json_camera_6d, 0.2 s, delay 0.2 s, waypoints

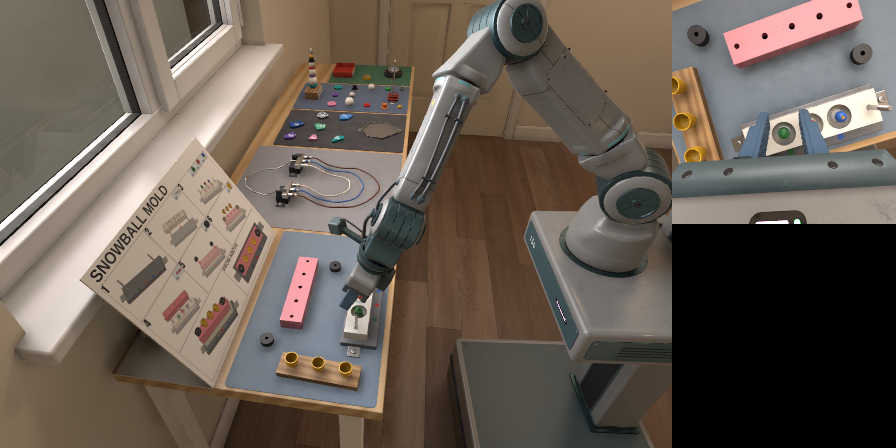R 28 139 875, -32 62 71, 39 -60 70, 33. Base. Camera 740, -3 -76 -64
{"arm": {"position": [0.028, 0.139, 0.875], "rotation": [-0.866, -0.498, 0.048, 0.386, -0.604, 0.698], "gripper": 0.033}, "base": [0.000, 0.000, 0.000]}

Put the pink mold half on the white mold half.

{"arm": {"position": [0.003, 0.130, 0.887], "rotation": [-0.744, -0.603, 0.288, 0.637, -0.509, 0.579], "gripper": 0.043}, "base": [0.000, 0.000, 0.000]}
